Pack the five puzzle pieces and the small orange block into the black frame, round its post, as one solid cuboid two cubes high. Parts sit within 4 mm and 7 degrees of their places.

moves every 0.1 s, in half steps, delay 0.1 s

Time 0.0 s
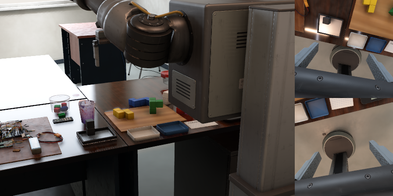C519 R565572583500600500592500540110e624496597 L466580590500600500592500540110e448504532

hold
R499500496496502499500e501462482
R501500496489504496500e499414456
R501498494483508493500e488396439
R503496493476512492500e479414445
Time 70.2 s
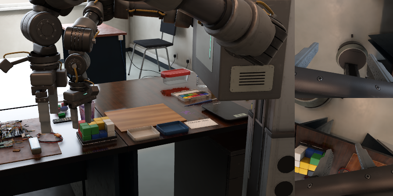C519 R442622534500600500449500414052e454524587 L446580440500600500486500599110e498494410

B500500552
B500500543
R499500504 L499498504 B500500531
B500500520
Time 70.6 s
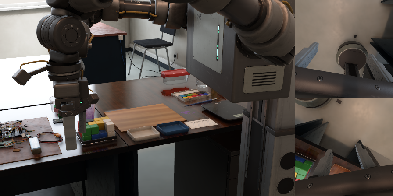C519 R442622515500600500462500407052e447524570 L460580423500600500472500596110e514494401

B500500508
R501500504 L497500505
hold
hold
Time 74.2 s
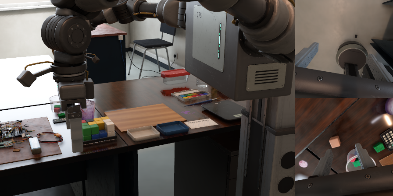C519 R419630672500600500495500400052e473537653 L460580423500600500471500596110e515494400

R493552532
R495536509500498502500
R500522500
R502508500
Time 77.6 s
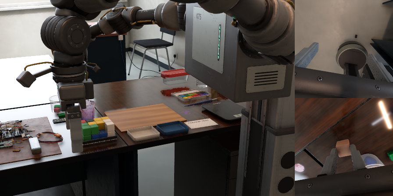C519 R419636674500600500507500400029e472541651 L460580423500600500471500596110e515494400

R538422445500454500500
R547434428500448500500
R551448415500448498500
R552464409500448498500
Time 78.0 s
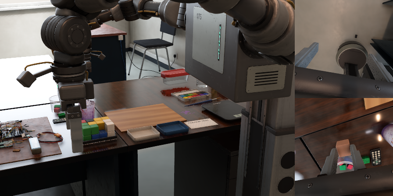C519 R428623660499600501540501409029e485532663 L460580423500600500471500596110e515494400

R553474402500448498500
R553482398498448498500
R550486395498448498500
R546492395498448498500
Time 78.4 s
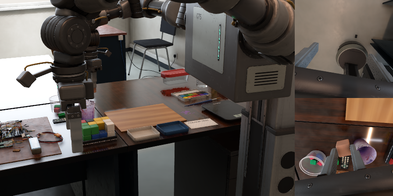C519 R438618640499600501571501430029e490531666 L460580423500600500471500596110e515494400

R542498392500448498500e475488484
R539500390499448496500e462482476
R535500389500446498500e452482465
R533502389498448498500
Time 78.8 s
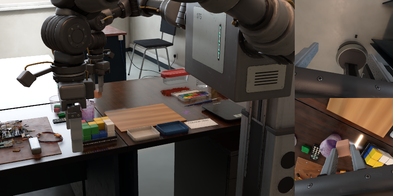C519 R446618618499600501592501461029e483529661 L460580423500600500471500596110e515494400

R531502388498448498500
R527502386500448498500
R522502385500448498500
R519506388500448498500e426486417
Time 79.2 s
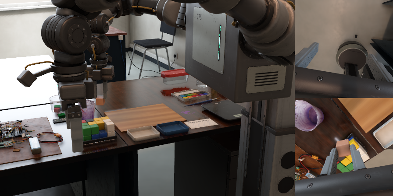C519 R452618595499600501600501497029e469526648 L460580423500600500471500596110e515495400

R517510392498448498500e430488406
R514520409500452498500e440500414
R507530432500460500500
R504536461498470500500
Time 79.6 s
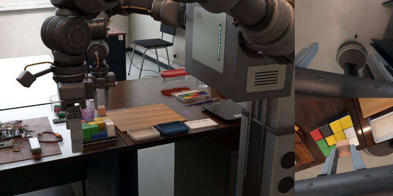C519 R454622576500600501595500531029e457526630 L460580422500600500471500596110e515494400

R500532486498480500500
R502520500
R500508502500496500500
hold
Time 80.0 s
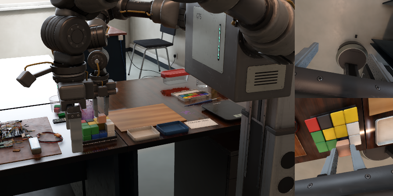C519 R455626575500600500592500539029e455529628 L460580423500600500471500596110e515494400

R500500500500500500500
hold
R500502500
R500506502
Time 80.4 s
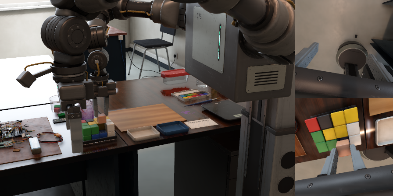C519 R454627575500600500592500539029e455530629 L460580423500600500471500596110e515494400

R500514502
R500520500
R500526500
R500528500
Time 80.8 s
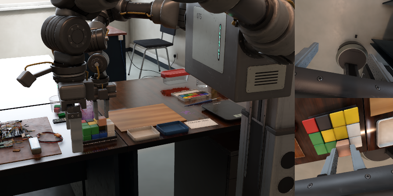C519 R454630575500600500592500540029e455532628 L460580423500600500471500596110e515494400

R500528500
R500522500
R500514500
R500504500
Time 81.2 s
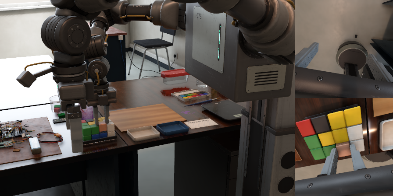C519 R454635575500600500592500539029e455536628 L460580423500600500471500596110e515494400

hold
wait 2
R500500500500500500515
R500500500500500500509
hold
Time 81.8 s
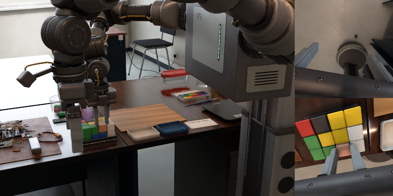C519 R454635575500600500592500539031e455536628 L460580423500600500471500596110e515494400

hold
R502498500
R502486500
R500472500500500500540
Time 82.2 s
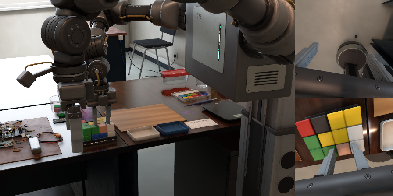C519 R455634575500600500592500540038e455535628 L460580423500600500471500596110e515494400

R500452500500500500540
R500438500500500500540
R500424500500500500540e509446507
R500418500500500500540e511440506
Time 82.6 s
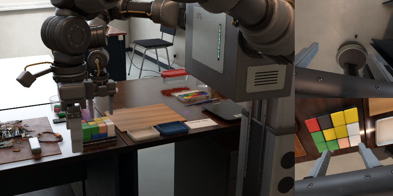C519 R454622575500600500592500539079e456527630 L460580423500600500471500596110e515495400

R500422500500500500531
R500436500
R500456502e508464501
R500470500e506468497
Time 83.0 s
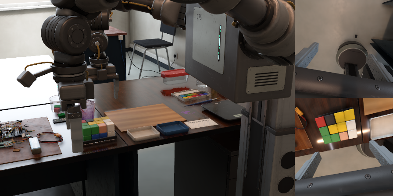C519 R454609575500600499592501539110e459517631 L460580423500600500471500596110e515495400

R500484498
hold
hold
hold
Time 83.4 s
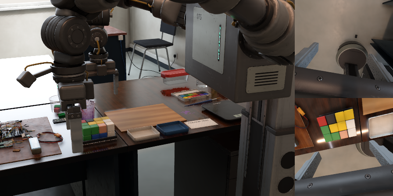C519 R454607575500600500592500539110e459515631 L460580423500600500471500596110e515495400

hold
hold
hold
hold
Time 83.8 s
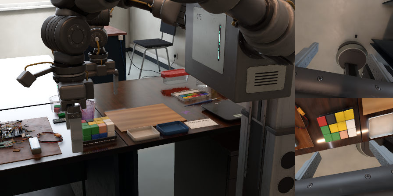C519 R454607575500600500592500539110e459515631 L460580423500600500471500596110e515495400

hold
hold
hold
hold
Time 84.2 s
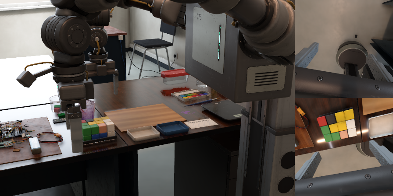C519 R454607575500600500592500539110e459515631 L460580423500600500471500596110e515495400

done
